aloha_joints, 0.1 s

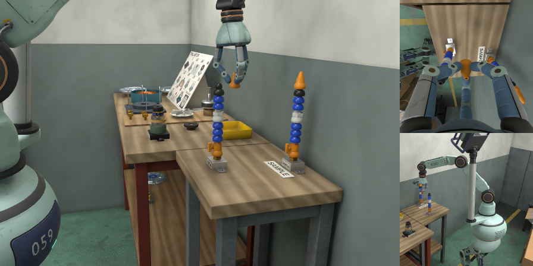R joints -51 34 71 -12 68 65, 395 451 1044, 9 -1 -100, 98 -18 9, 17, tips 0 -17 145, 14 8 146, -15 8 146. Torso joints 268. Base. Camera 383 -503 1162, -9 96 -28, 100 9 1
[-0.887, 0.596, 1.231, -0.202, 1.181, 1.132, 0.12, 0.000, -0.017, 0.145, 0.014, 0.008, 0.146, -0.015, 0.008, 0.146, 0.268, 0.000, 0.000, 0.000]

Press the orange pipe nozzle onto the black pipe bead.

[-0.891, 0.473, 1.372, -0.204, 1.172, 1.139, 0.02, 0.000, -0.009, 0.141, 0.002, 0.001, 0.139, -0.002, 0.001, 0.139, 0.268, 0.000, 0.000, 0.000]
